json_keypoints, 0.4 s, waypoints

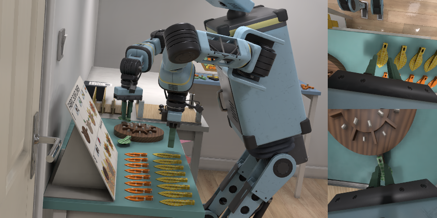R 452 -188 44, -1 0 -100, 93 38 -1, 11. L 295 174 52, 1 -1 -100, 13 99 0, 28. Base. Camera 513 1969 587, -10 -97 -22, -99 7 11
{"right": {"points": [453.4, -187.8, 163.8, 437.7, -193.6, 44.0, 466.9, -181.7, 43.7]}, "left": {"points": [294.1, 174.3, 171.8, 298.1, 197.6, 51.7, 291.7, 149.6, 52.0]}, "base": [0.0, 0.0, 0.000]}

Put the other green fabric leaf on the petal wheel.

{"right": {"points": [453.9, -188.2, 153.2, 440.9, -192.9, 33.3, 464.9, -183.1, 33.1]}, "left": {"points": [294.2, 174.1, 171.9, 298.3, 197.4, 51.7, 291.9, 149.4, 52.0]}, "base": [0.0, 0.1, 0.000]}
